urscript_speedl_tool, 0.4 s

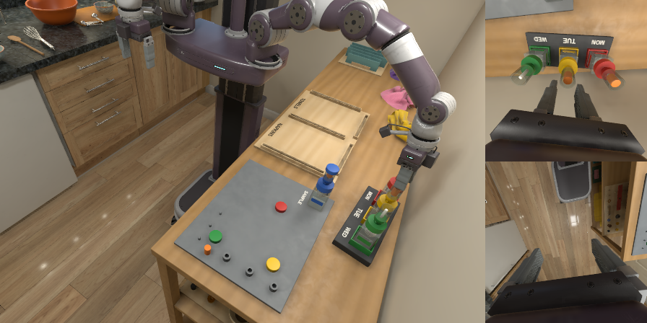R -292 444 898, 0 100 0, 85 0 -52, 94. L 507 551 538, 11 99 -12, 72 0 69, 35. Base. Camera 1641, 7 69 72, 99 -10 0

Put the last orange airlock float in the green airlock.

speedl(in_tool([0.000, 0.000, 0.000, 0.00, 0.00, 0.00]), a=5) # right
rq_move(0) # right
speedl(in_tool([0.103, -0.187, -0.027, 0.02, -0.03, 0.12]), a=5) # left
rq_move(160) # left
set_base([0.000, 0.000, 0.000])
